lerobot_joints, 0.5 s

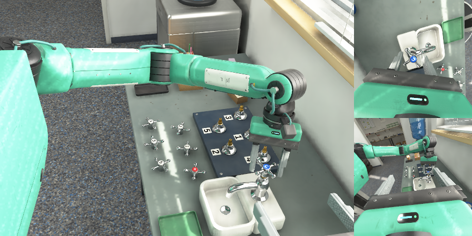R joints 50 36 -28 99 123 -74 134, 576 -112 359, -12 98 -17, 99 11 -4, 110. L joints 68 33 -60 88 -95 98 -58, 634 153 153, -10 -26 -96, -95 30 2, 54. Torso joints 626. Camera 369 -425 799, 6 77 -64, 100 -7 1
{"right_j1.pos": 50.5, "right_j2.pos": 36.1, "right_j3.pos": -28.0, "right_j4.pos": 99.3, "right_j5.pos": 123.0, "right_j6.pos": -73.6, "right_j7.pos": 134.0, "right_grip.pos": 100, "left_j1.pos": 67.6, "left_j2.pos": 33.4, "left_j3.pos": -60.2, "left_j4.pos": 87.8, "left_j5.pos": -95.4, "left_j6.pos": 98.0, "left_j7.pos": -57.6, "left_grip.pos": 49, "t1.pos": 626.1}

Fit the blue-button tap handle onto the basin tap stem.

{"right_j1.pos": 50.5, "right_j2.pos": 36.1, "right_j3.pos": -27.9, "right_j4.pos": 99.4, "right_j5.pos": 123.0, "right_j6.pos": -73.5, "right_j7.pos": 134.0, "right_grip.pos": 100, "left_j1.pos": 70.2, "left_j2.pos": 36.0, "left_j3.pos": -56.8, "left_j4.pos": 90.9, "left_j5.pos": -90.0, "left_j6.pos": 101.2, "left_j7.pos": -55.7, "left_grip.pos": 49, "t1.pos": 626.0}
